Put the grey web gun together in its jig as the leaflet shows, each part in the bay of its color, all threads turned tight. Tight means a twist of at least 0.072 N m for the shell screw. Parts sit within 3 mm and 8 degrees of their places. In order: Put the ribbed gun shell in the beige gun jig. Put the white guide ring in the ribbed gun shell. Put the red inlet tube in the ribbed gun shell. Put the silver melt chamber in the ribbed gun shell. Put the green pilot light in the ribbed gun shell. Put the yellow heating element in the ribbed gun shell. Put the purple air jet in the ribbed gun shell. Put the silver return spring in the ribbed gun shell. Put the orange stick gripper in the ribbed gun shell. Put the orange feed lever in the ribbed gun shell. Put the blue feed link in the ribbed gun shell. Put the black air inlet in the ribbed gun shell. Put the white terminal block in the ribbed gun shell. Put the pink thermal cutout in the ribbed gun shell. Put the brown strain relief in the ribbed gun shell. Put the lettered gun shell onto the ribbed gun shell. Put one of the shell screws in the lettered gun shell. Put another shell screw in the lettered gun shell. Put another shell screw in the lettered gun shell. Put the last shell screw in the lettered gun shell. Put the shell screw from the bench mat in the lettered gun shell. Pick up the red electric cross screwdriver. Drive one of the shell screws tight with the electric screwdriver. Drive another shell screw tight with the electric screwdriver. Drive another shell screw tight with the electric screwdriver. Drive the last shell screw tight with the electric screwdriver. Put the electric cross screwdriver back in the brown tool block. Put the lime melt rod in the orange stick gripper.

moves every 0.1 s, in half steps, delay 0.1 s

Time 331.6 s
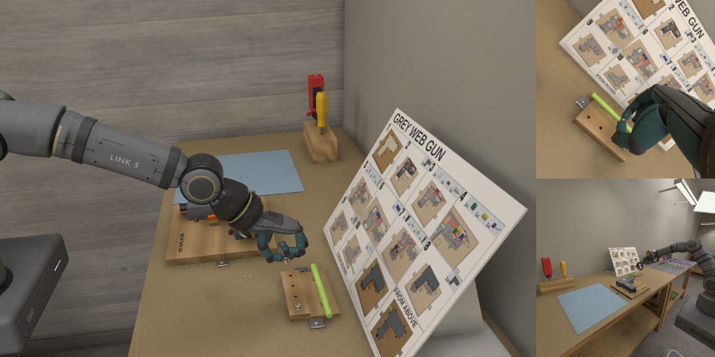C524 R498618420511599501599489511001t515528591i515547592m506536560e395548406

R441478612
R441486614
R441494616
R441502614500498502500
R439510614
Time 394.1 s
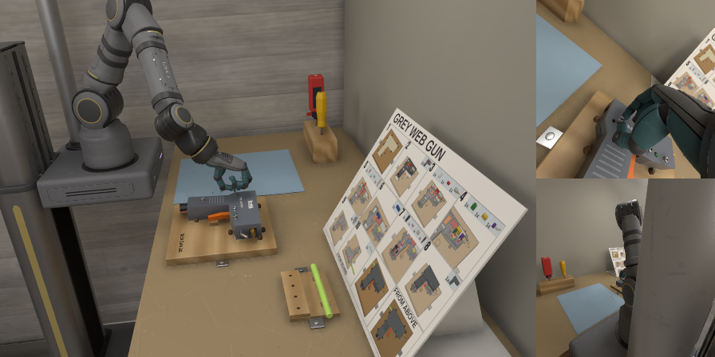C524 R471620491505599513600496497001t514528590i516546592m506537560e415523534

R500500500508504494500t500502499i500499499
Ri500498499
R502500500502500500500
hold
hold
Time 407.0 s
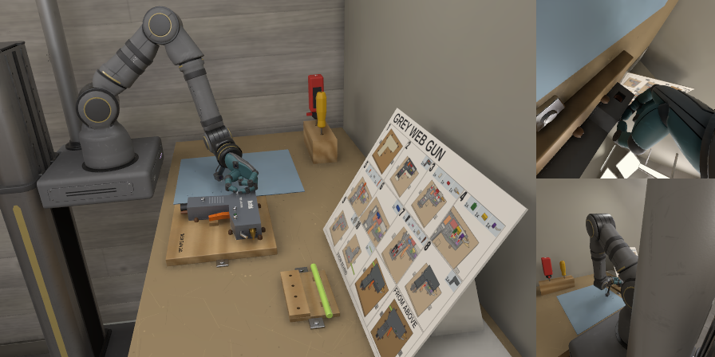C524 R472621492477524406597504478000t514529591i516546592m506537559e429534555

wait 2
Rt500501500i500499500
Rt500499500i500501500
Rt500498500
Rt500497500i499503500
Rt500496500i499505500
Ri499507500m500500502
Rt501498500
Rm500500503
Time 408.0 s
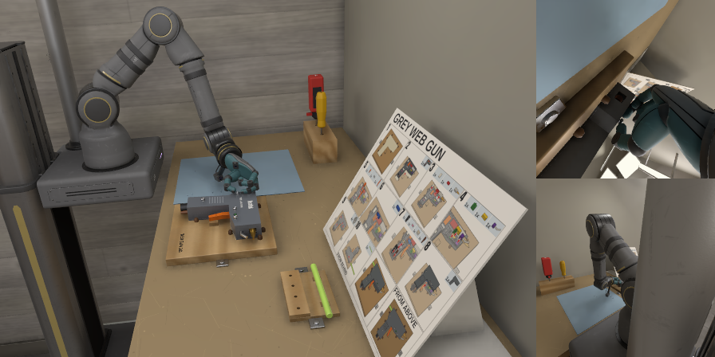C524 R472622492477524406597504478005t514526591i515550592m506537559e429534555

hold
hold
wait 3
R502490508502500500500
R504478516508500498500
R505466520524500493500
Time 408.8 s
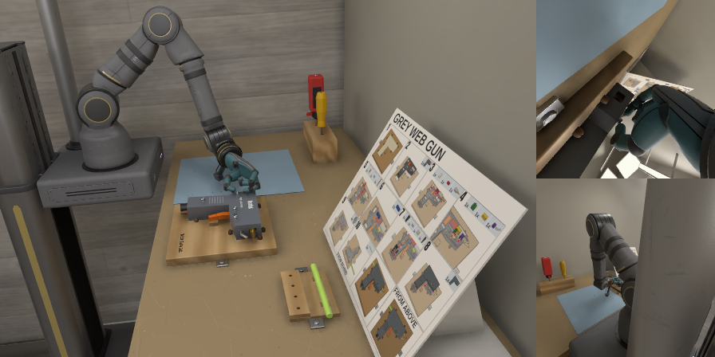C524 R472621492477525406597504478008t515525591i515554592m506537562e429534555

R503460518544502489500
R500456512562502486500
R500454510572502482500
R500454508576502482500
R500456506574502482500
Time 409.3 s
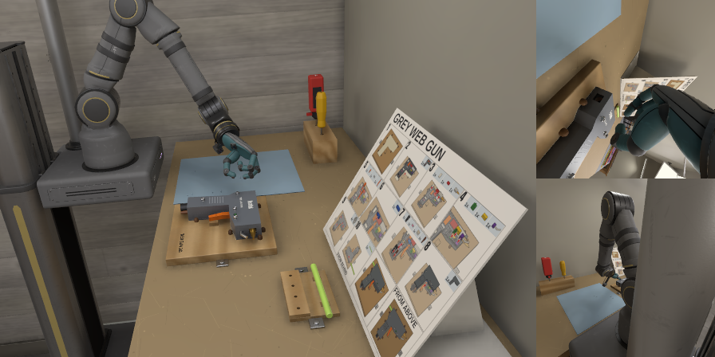C524 R473614496480559421597503478008t515525591i515554592m506537562e413521548

R502460506566500482500
R502468504552500485500
R502478502534500489500
hold
R502496500
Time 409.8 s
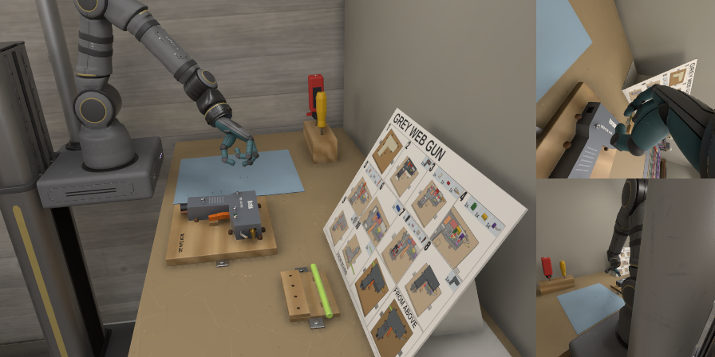C524 R473608498487585449598501478008t515525591i515554592m506537562e396515542

hold
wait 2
Rt500498503i500503504m499500504
Rt500488511i498514512m499504520
Rt501475514i500526513m498523537
Rt500471510i502527508m498543537
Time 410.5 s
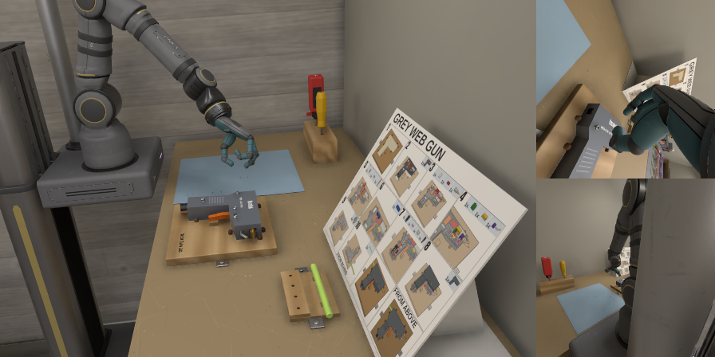C524 R473608499488587451598501478020t515518598i513563601m506537575e395514542

Rt499477502i505520500m498543522
Rt497488499m501533507
Rt498494498m501517500
Rm501508500
hold
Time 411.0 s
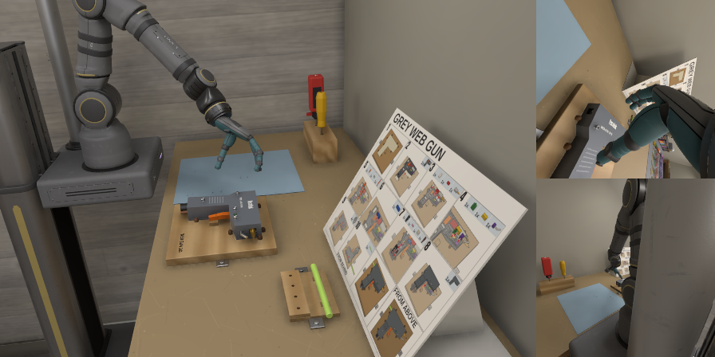C524 R473608499488587451598501478081t513491603i518589604m503588605e395514542

Rt500499500
hold
hold
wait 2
R517484520502498500500t500504501i500491501m500495500
R533464543506496500500t500510502i500490502m500490500
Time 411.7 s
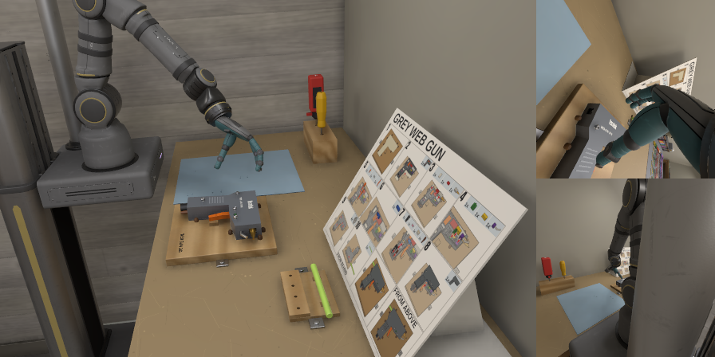C524 R473608499488587451598501478081t513489603i518589604m504590605e395514542

R556440570510494498500t500508501i500491501m500488500
R569426590514492498500t500506500i500495500m500495500
R577416602516490498500t499503500i500497500m500496500
R581414606516490498500t499504500
R581416612518490497500t500503500i500497500
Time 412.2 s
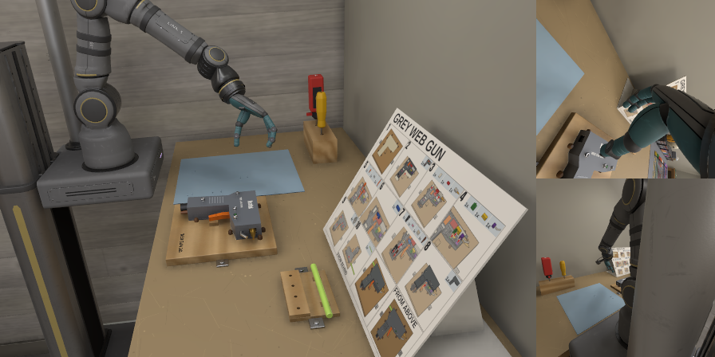C524 R484596512491590457598501482066t513499605i518577605m504579605e394514543

R579422614518490497500t500501500i500499500
R577430620518488497500t500502500i500499500m500499500
R578436624520488495500t500500499i500501500
R574444628520488497500t500500499i500501500
R572452632522488497500t500499500
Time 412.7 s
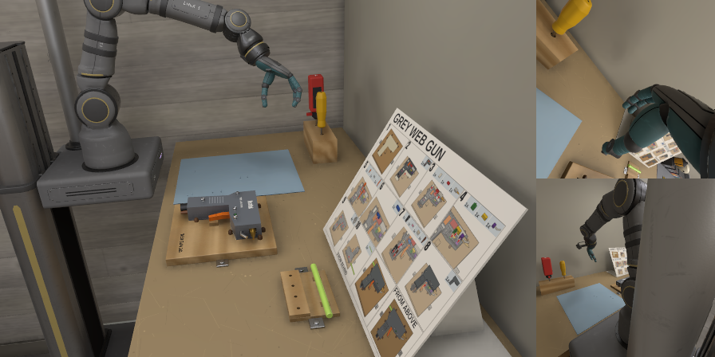C524 R501580537496595468599501490061t513503605i518575605m504577605e401516546

R568462636522486497500
R566472640522486497500
R562480642522486497500
R558490644524486499500
R554500645524486499500
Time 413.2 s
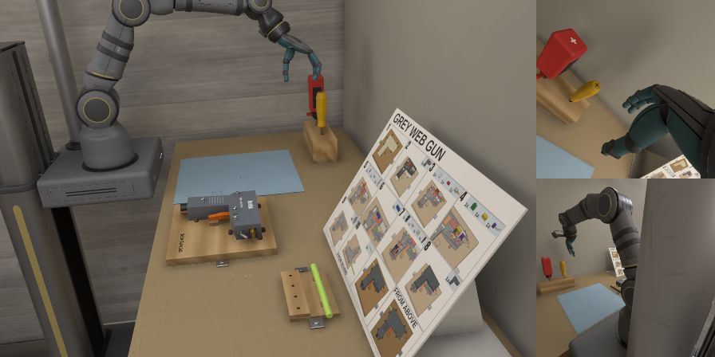C524 R515572566499598482600501499062t513502605i518576605m504576605e414522552

R548506639524488499500
R539510619520490499500
R529510593516492500500
R518506556512494500500
R509502526
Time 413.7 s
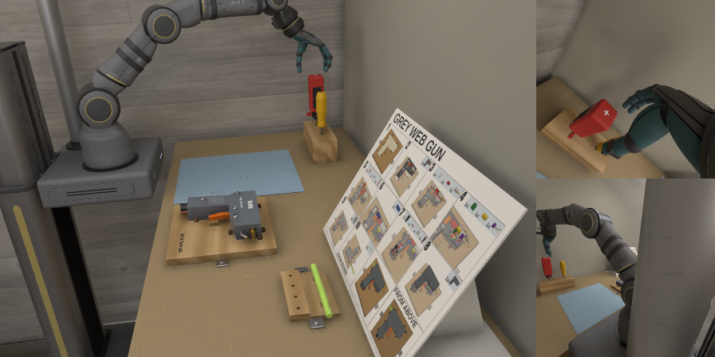C524 R525574594499600497600501507062t513502605i518576605m504576605e427534560

hold
hold
hold
R502520498500502498500
R502540496500504498500
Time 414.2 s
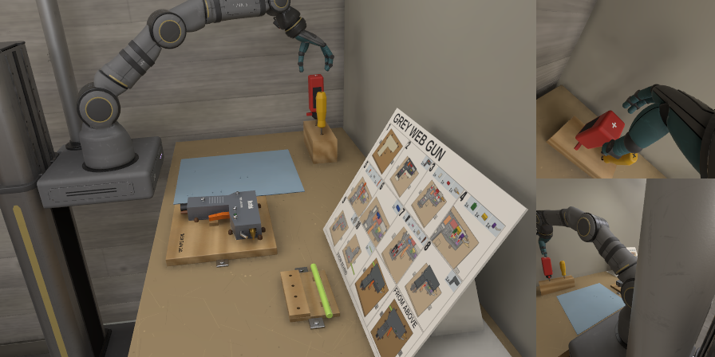C524 R526574598500600500600500509062t513502605i518576605m504576605e429536561

R502562498
R502572498
R500570498
R500560496
R500546498
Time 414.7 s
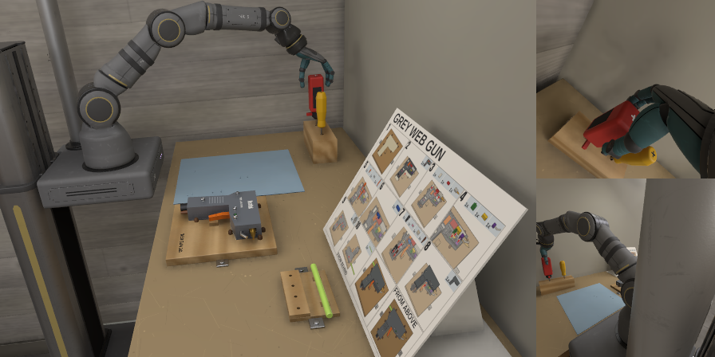C524 R526587598500600500600500507062t513502605i518576605m504576605e428536562

R500536498
R500522498
hold
hold
Rt500503500i500497500m500497500
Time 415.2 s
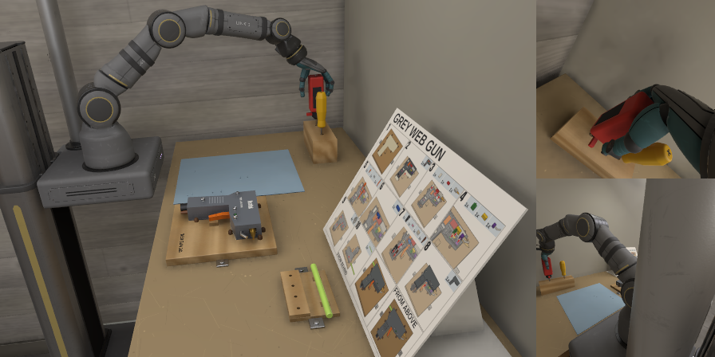C524 R526593598500600500600500507062t513502605i518576605m504576605e429536562

Rt500505500i500495500m500495500
Ri500495500m500495500
Rt500505500i500501500m500495500
Rt500504500m500495500
Rt500504500m500495500
Rt500504500m500495500
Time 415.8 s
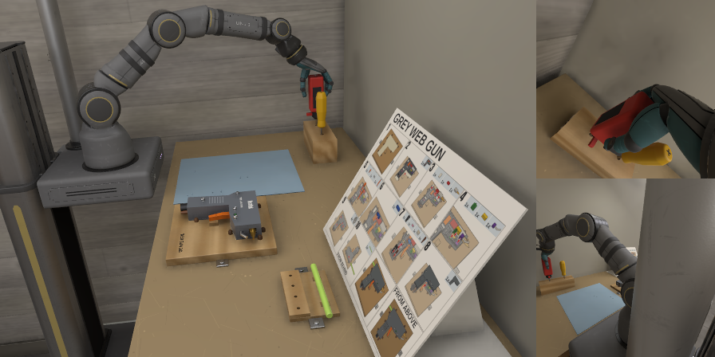C524 R526593598500600500600500507051t513508605i518574605m504569605e429536562

Rt500504500m500499500
Rt500504500
Rt500504500
Rt500504500
Rt500504500
Rt499500500i500499500m500499500
Rt501512498i500490500m500494499
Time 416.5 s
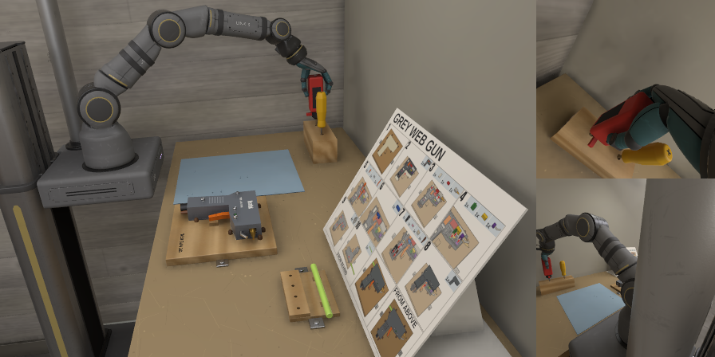C524 R526593598501600500600500507044t513514605i518575605m504567606e429536562

Rt502525493i500482498m500490497
Rt503533488i499478497m500487496
Ri499484497m500486496
Rt503534487i499482497m500483496
hold
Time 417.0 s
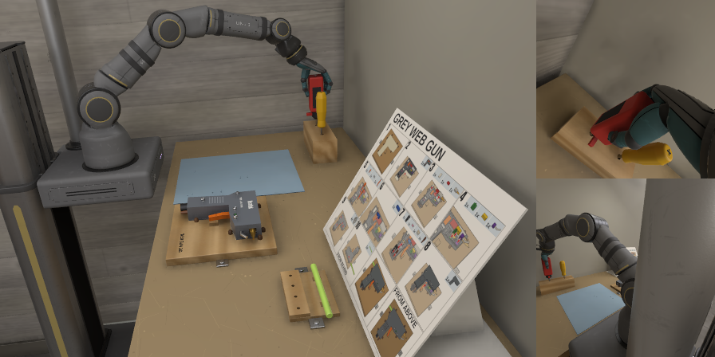C524 R526593598500600500600500507036t513518604i517566605m503566605e429536562

hold
Ri500482496
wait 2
R500474498
R500448498
R500418498
